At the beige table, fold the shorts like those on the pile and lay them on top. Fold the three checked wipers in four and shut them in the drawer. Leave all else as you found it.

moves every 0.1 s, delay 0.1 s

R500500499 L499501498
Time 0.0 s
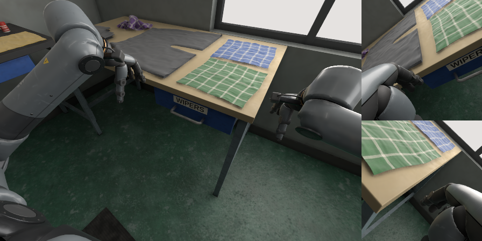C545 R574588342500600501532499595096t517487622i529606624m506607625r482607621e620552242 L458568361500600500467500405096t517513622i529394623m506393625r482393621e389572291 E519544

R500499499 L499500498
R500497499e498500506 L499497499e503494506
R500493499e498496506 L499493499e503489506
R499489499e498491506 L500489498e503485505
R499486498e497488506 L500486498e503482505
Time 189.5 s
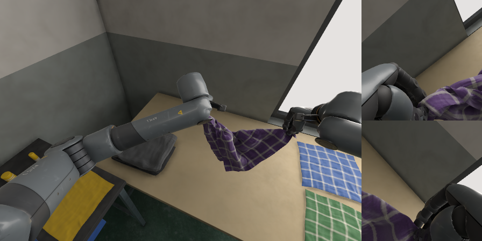C546 R595608347499600499518501598000t517541622i524556625m506558625r487551621e624542235 L520608366500600500460500408000t516456621i524442625m506444624r487448621e429585301 E505545

R497500501 L495503503 B501499466
B501499447
R507502497 B501499435
L508498494 B500499430
B500499431
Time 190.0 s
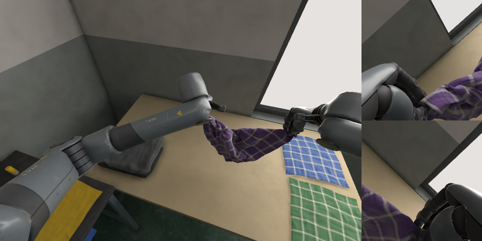C546 R595607346500600499518501598000t517541622i524556625m506558625r487551621e626541234 L520608365501600500460500408000t516456621i524442625m506444624r487448621e431585300 E505545

B500499439
B500499451
B500499468
L498501500 B500499485
R500500499 L499501499
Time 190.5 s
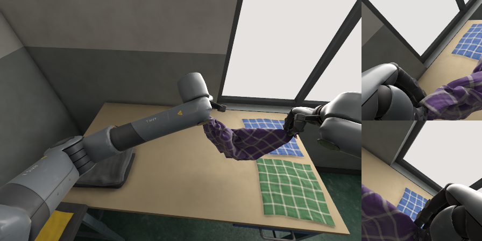C546 R595607347500600500518500598000t517541622i524556624m506558625r487551621e625541235 L520607365500600501460500408000t516456621i524443624m506444624r487448621e430585302 E505545

Lr500501500
L498500498
hold
hold
hold
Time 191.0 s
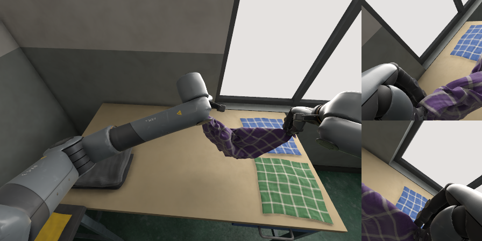C546 R595607347500600500518500598000t517541622i524556624m506558625r487551621e625542235 L519607365500600501460501408000t515456621i524443624m506444624r487449621e430585302 E505545

R500501497500500500500 L500500498 B500500500
hold
hold
R493501502500499500500 L488502500500499500500
R486503506501498500500 L477504502
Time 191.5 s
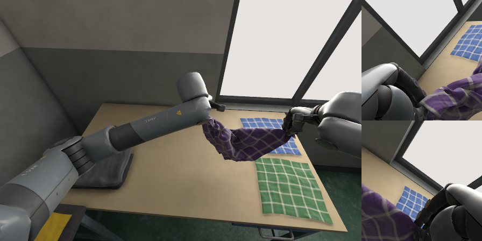C546 R594608347500600499518501598000t517541622i524556624m506558625r487551621e625542236 L519607365500600500460500408000t515456621i524443624m506444624r487449621e429585302 E505545

R483504508501497500500 L472505504500499500500
R482504509500497500500 L472505504500498500500
R482504509500497500500 L473505504500498500500
R482505508501497500500 L474504503500498500500
R483504508501497500500 L473504504
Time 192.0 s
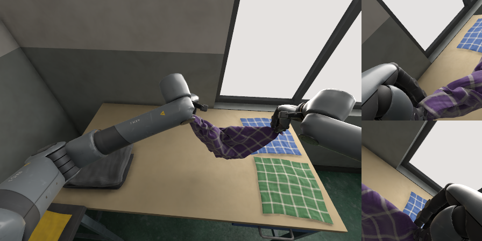C546 R585609352500600499513501599000t517541622i524556624m506558625r487551621e625551243 L506609368500600501463501407000t515456621i524443624m506444624r487449621e420587298 E505545

R483504508500497500500 L473505503500499501500
R482504509501497500500 L473504504500498500500
R482505509501498500500 L473505504500498500500
R483504509500498500500 L472505503
R482504508500497500500 L473504503500498500500e490495497
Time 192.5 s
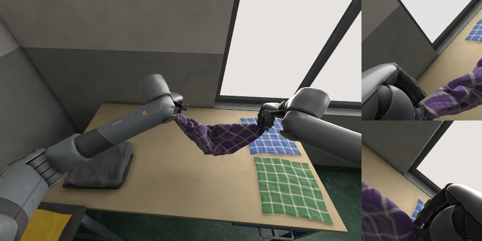C546 R575612358500600500508500600000t517541622i524556624m506558625r487551621e622559251 L491611371500600501465501406000t515456621i524443624m506444624r487449621e410587293 E505545

R482504508501497500500 L473504504e491494498
R482504508501497500500 L473504504500498500500
R482504508500497500500 L473505503
R483505508500497500500 L473505503500498500500
R482504509501497500500 L473505504
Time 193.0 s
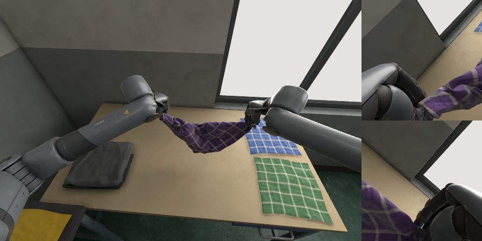C546 R566614363500600500502500600000t517541622i524556624m506558625r487551621e617565260 L477614374500600501468501405000t515456621i524443624m506444624r487449621e402585287 E505545

R484505508501498500500 L474504504500498501500
R490502504500499500500 L484503501
R497501500 L495501499
L500500498500500500500
hold
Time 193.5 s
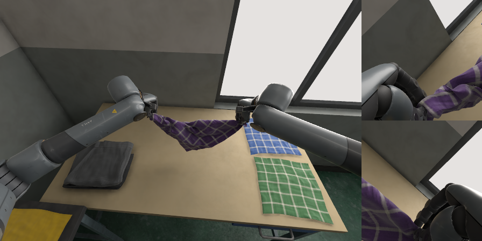C546 R559615367500600500499500600000t517541622i524556624m506558625r487551621e614569265 L467615376500600500470500404000t515456621i524443624m506444624r487449621e397584284 E505545

L500500498m500508497
hold
R501501497 Li499516493
L499501497
hold
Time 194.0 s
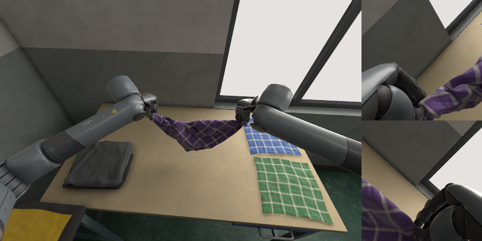C546 R559615367500600500499500600000t517541622i524556624m506558625r487551621e614569265 L467615376500600500470500405000t515456621i524443624m506444624r487449621e397584284 E505545

Lt505480491
hold
hold
L500500498
hold
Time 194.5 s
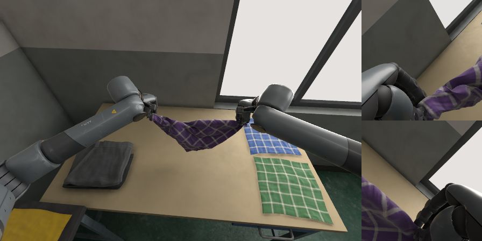C546 R559615367500600500499500600000t517541622i524556624m506558625r487551621e614569265 L467615376500600500470500404000t515456621i524443624m506444624r487449621e397584284 E505545

hold
hold
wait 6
R500500498
R500496498e494497510 L500497498e508495508
R500490498e494490510 L500490498e508489508
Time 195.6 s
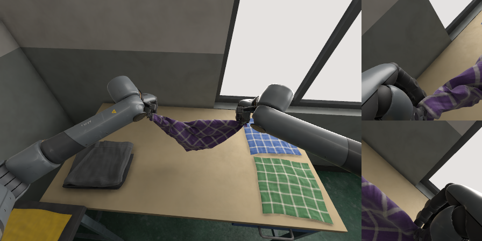C546 R559615367500600500499500600000t517541622i524556624m506558625r487551621e614568265 L467615375500600500470500404000t515456621i524443624m506444624r487449621e397584284 E505545

R501484498e494485509 L500483498e508483508
R501479497e494483509 L500478498e508479509
R501473498e494481510 L500473498e508477510
R501475498e493482510 L500475498e508479509
R501479498e493483510 L500479498e508480508
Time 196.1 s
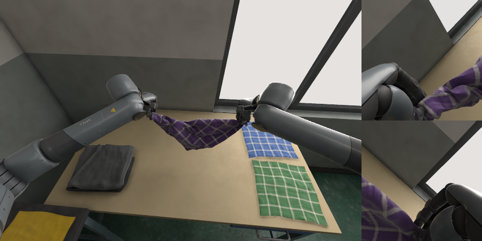C546 R559613367500600500499500600000t517541622i524556624m506558625r487551621e614568265 L467613375500600500470500404000t515456621i524443624m506444624r487449621e396585284 E505545

R501481498e493484510 L500481498e508480508
R500482499e493484510 L500482499e509480508
R500480498e493483510 L500480498e509479508
R501479498e493482510 L500479498e509479508
R501478498e493482510 L499478498e509478509
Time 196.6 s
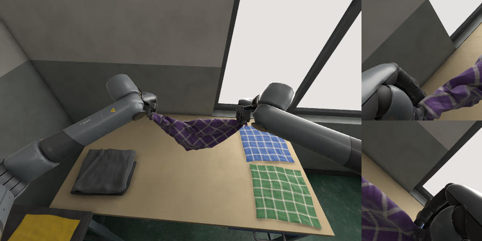C546 R559614366500600500499500600000t517541622i524556624m506558625r487551621e614568264 L467614375500600500470500405000t515456621i524443624m506444624r487449621e396585284 E505545

R501479498e493482510 L500479498e509479509
R500480498e493483510 L500480498e509479509
R500480498e493483510 L500480498e509479509
R501480498e493484510 L500480498e509479508
R501484498e492485510 L500484498e509481508
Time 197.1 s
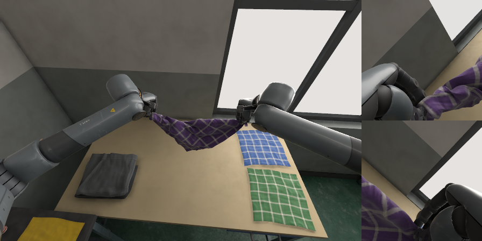C546 R559614366500600500499500600000t517541622i524556624m506558625r487551621e614568264 L467614375500600500470500405000t515456621i524443624m506444624r487449621e396585283 E505545

R501491498e492490510 L500490498e509486508
R500497498
hold
hold
hold
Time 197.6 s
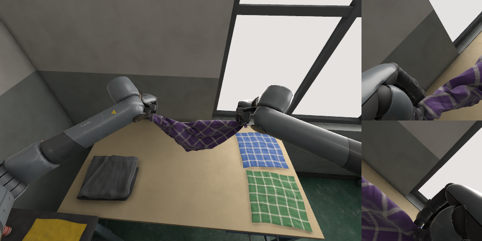C546 R559616366500600500499500600000t517541622i524556624m506558625r487551621e614568264 L467615375500600500470500405000t515456621i524443624m506444624r487449621e396584283 E505545

hold
hold
hold
R500500498500499500500 L500503498
R497499499500498500500 L502517498501503499500
